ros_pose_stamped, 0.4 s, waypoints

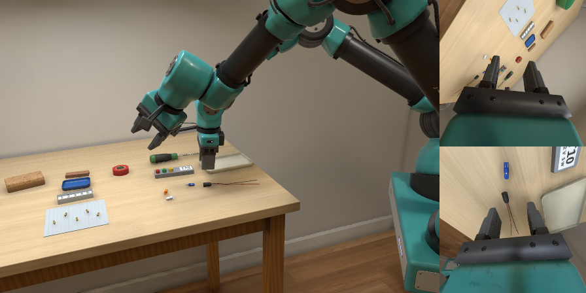R 695 -49 82, 11 -6 -99, 45 -89 10, 50. L 739 219 250, 63 -8 -78, 77 -12 63, 46. Camera 299 997 535, 30 -89 -34, -95 -31 -3
right_pose: {position: {x: 0.6946, y: -0.0490, z: 0.0821}, orientation: {x: 0.971, y: 0.233, z: 0.046, w: 0.042}}
right_gripper: {position: 0.0505}
left_pose: {position: {x: 0.7394, y: 0.2192, z: 0.2496}, orientation: {x: 0.713, y: 0.615, z: 0.224, w: 0.249}}
left_gripper: {position: 0.0464}

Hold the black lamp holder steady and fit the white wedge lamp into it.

right_pose: {position: {x: 0.7000, y: -0.0395, z: 0.0676}, orientation: {x: 0.973, y: 0.232, z: -0.004, w: 0.002}}
left_pose: {position: {x: 0.7738, y: 0.2089, z: 0.2324}, orientation: {x: 0.784, y: 0.507, z: 0.271, w: 0.236}}
